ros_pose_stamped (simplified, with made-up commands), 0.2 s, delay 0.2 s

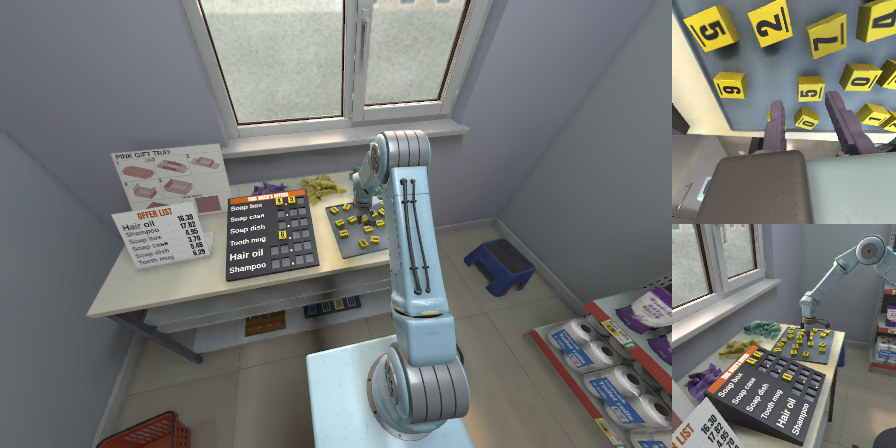R 622 -61 75, 3 0 -100, 30 -95 1, 41. Camera 18 168 731, 67 -14 -73, -21 -98 0
pose: {position: {x: 0.6224, y: -0.0612, z: 0.0755}, orientation: {x: 0.988, y: 0.151, z: 0.017, w: 0.001}}
gripper: {position: 0.0415}

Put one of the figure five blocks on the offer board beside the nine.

pose: {position: {x: 0.6136, y: -0.0789, z: 0.0499}, orientation: {x: 0.998, y: 0.068, z: 0.000, w: 0.000}}
